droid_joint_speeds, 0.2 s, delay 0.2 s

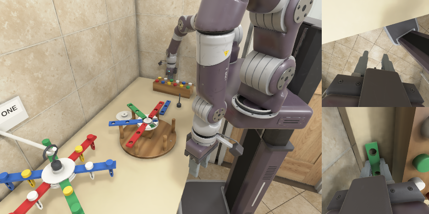R joints 64 79 11 58 0 32 134, 272 -625 821, 0 1 -100, 31 95 1, 25. L joints 30 12 43 131 0 -6 -75, 221 280 986, -1 0 -100, -71 -70 1, 38. Torso joints 842. Base. Camera 337 657 1465, 0 -83 -56, -100 -1 1

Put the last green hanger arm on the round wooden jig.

[-0.07, -0.95, 0.18, 0.78, -0.01, -0.03, -0.10, 0.99, -0.01, 0.00, 0.00, 0.00, 0.01, 0.00, -0.01, 0.60, -0.001, 0.000, 0.000, 0.00]
